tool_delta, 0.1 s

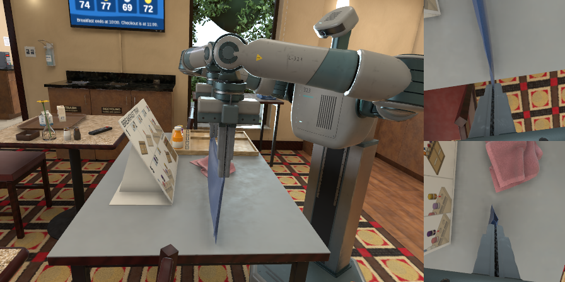R 17 250 887, 0 100 0, 100 0 7, 2. L 39 250 574, -1 100 0, 100 1 6, 2. Base. Camera 448, 1 30 95, 100 -5 0

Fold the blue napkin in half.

R500541523500500500499 L500541523500501500498 B500500500
